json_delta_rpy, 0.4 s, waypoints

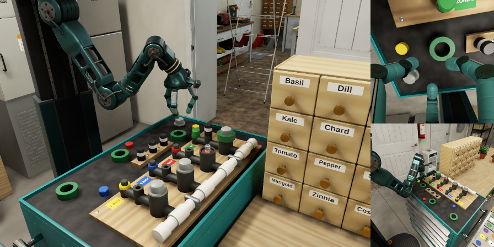R 415 253 86, 0 0 -100, -38 -92 0, 48, tips 0 -33 153, 28 16 152, -28 16 153. Base. Camera 1226 -330 504, -73 54 -42, 61 79 -4

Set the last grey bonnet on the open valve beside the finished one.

{"arm": {"position": {"x": -73.3, "y": 50.6, "z": -52.0}, "rotation": {"roll": 0.0, "pitch": -0.1, "yaw": 3.8}, "grip": 0.32, "thumb": {"thumb_x": 0.0, "thumb_y": 1.5, "thumb_z": 0.0}, "index": {"index_x": -0.6, "index_y": -0.1, "index_z": -0.1}, "middle": {"middle_x": 1.5, "middle_y": -1.1, "middle_z": 0.0}}}
